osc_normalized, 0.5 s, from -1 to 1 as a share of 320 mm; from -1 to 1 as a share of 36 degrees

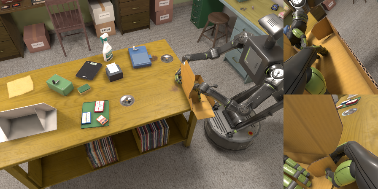R 557 -125 790, -8 86 -50, 99 10 1, 9, tips 16 38 120, 23 64 123, 6 62 122, -10 40 63, -21 40 56. L 480 -2 767, -2 -2 -100, 1 100 -2, 96, tips 14 24 116, 21 -117 117, 9 -120 117, -13 -119 114, -28 -115 94. Base. Camera 1103 1046 2125, -11 -64 -76, -98 20 -3

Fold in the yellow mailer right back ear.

[0.006, 0.023, 0.001, 0.003, -0.001, -0.147, 1.00, -0.005, -0.013, 0.009, 0.002, 0.000, 0.003, -0.001, 0.002, 0.011, 0.000, 0.001, -0.009, -0.002, 0.002, -0.008, 0.000, 0.000, 0.000, 0.000, 0.000, 0.000, -1.00, 0.000, 0.000, 0.000, 0.000, 0.000, 0.000, -0.011, 0.006, 0.003, 0.000, 0.000, 0.000, 0.000, 0.000, 0.000, 0.000, 0.000, 0.000]
